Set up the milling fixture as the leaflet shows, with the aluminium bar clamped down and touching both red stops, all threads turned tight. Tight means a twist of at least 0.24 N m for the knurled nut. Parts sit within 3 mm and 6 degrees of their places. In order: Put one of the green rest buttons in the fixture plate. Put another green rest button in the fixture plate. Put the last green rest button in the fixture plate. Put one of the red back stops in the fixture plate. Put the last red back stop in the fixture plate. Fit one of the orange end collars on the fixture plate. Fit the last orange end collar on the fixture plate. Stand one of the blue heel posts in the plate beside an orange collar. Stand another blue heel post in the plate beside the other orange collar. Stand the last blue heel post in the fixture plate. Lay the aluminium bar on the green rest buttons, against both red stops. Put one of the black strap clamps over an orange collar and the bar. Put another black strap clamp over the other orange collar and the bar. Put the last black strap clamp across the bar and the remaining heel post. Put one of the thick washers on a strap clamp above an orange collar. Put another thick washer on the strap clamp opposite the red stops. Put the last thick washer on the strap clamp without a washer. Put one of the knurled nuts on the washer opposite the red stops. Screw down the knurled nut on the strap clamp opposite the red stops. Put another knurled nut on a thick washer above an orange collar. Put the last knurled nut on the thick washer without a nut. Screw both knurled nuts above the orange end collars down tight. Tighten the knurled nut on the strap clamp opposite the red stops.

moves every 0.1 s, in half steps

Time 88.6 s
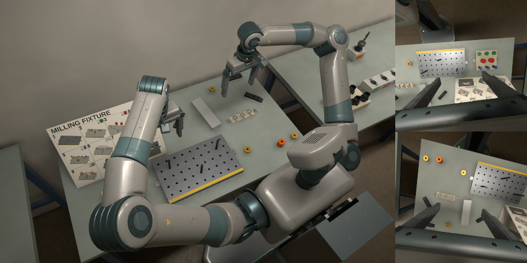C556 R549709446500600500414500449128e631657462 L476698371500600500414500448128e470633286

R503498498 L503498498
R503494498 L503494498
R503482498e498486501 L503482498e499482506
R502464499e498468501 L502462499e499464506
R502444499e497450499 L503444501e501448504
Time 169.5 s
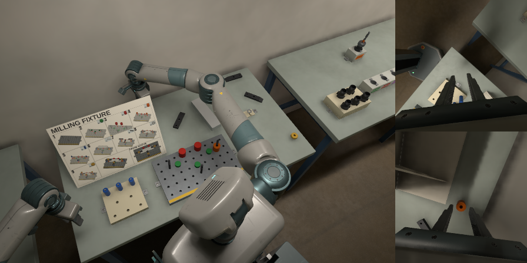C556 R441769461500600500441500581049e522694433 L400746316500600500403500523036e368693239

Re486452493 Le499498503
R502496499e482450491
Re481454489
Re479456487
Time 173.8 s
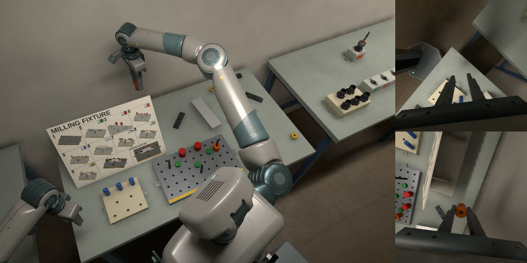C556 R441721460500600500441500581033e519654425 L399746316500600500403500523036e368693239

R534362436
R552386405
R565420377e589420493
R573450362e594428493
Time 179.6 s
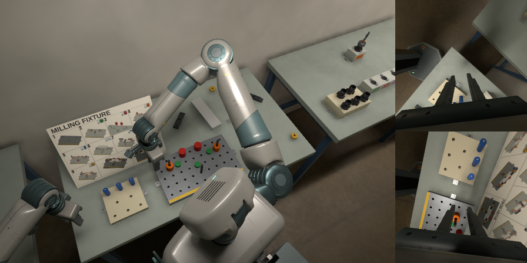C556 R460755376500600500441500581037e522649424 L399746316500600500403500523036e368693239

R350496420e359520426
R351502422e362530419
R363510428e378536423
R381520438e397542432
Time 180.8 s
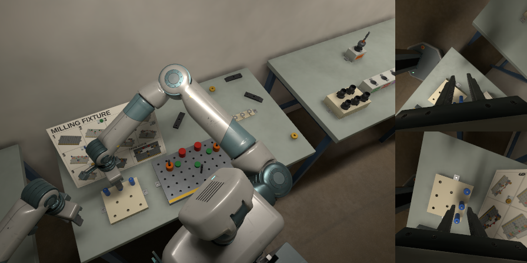C556 R427761359500600500441500581037e489659405 L399746316500600500403500523036e368693239

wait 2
R503510501
R500524500
R500540500
R500550500
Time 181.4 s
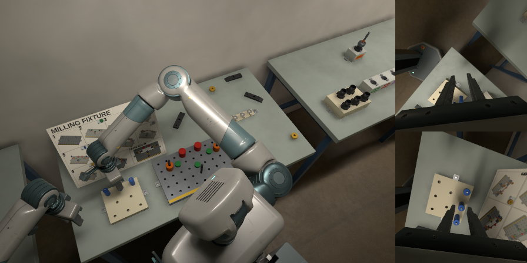C556 R427765359500600500441500581037e489661405 L400746316500600500403500523036e368693239

R502546499
R503536501
R502522499
R503512501
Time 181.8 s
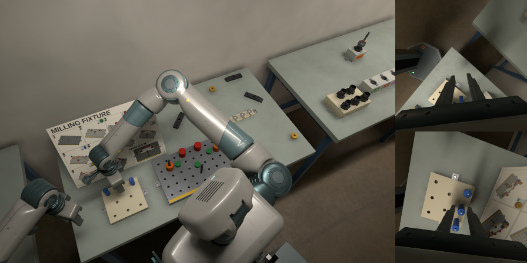C556 R427771359500600500441500581037e487665405 L399746316500600500403500523036e368693239

hold
hold
hold
R503498498500500500463
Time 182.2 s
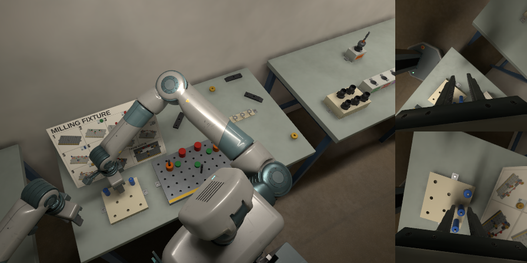C556 R427772360500600500441500581037e487666405 L400746316500600500403500524036e368693239

hold
hold
hold
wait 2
R503484501
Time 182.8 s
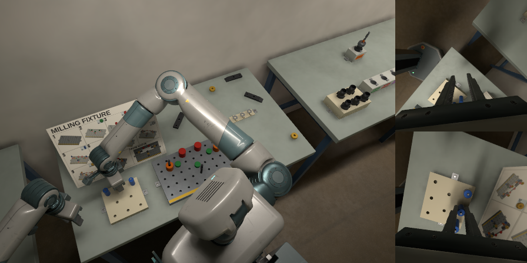C556 R427772359500600500441500581020e487665405 L399746316500600500403500524036e368693239

R503468501
R506436501
R512412504
R537404516e544438519
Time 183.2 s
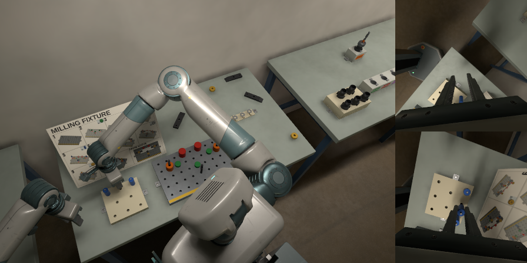C556 R427762360500600500441500581020e489661406 L399746316500600500403500523036e368693239

R564412531e567434535
R599434547
R624456559
R638480566
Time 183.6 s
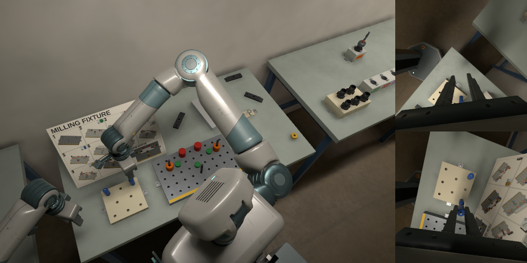C556 R442752367499600500441499581020e502650413 L400746316500600500403500524036e368693239

R643498570e620484571
R638522566e615498567
R625540558
R597558544
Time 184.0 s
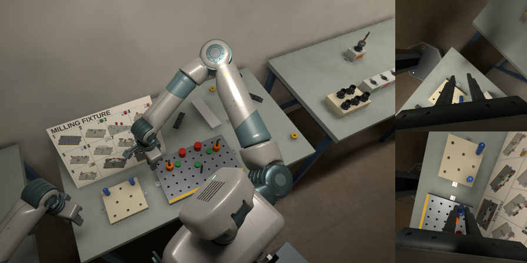C556 R464756378499600500441500581020e521649424 L400746316500600500403500523036e368693239

R564564527
R531556513
R513542506
R506526501
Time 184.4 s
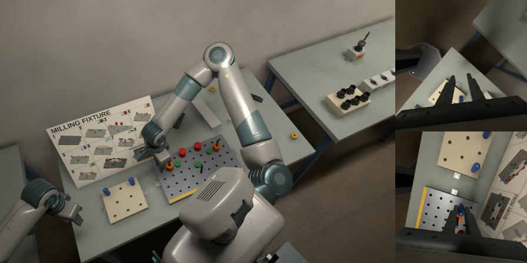C556 R469765380500600500441500581020e525655428 L399746316500600500403500523036e368693239

hold
hold
R502500499
hold
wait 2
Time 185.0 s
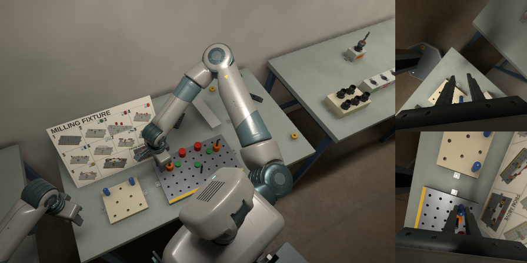C556 R469766380500600500441500581020e525656428 L399746316500600500403500524036e368693239

R504504499
R504510499
R504514499
R502516499
